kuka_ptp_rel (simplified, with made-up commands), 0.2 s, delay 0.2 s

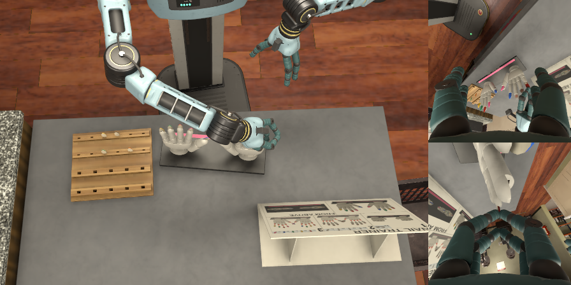R joints 92 7 -99 61 -49 55 55, 529 136 200, -9 67 -74, -96 15 25, 0, tips 19 -6 130, 19 7 130, -19 5 130, -19 -5 130. L joints 83 70 -59 139 103 -93 -74, 344 175 275, 15 -21 -96, 81 58 0, 112, tips 18 66 131, 19 -66 131, -19 -66 131, -19 66 131. Torso joints 722. Base. Camera 994 -103 1445, -35 6 -93, 16 99 0

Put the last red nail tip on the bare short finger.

R: PTP_REL {A1 1.41, A2 0.08, A3 -2.02, A4 2.48, A5 -2.03, A6 -2.25, A7 3.09}
L: PTP_REL {A1 -0.02, A2 -0.02, A3 -0.02, A4 -0.08, A5 -0.03, A6 0.00, A7 -0.06}
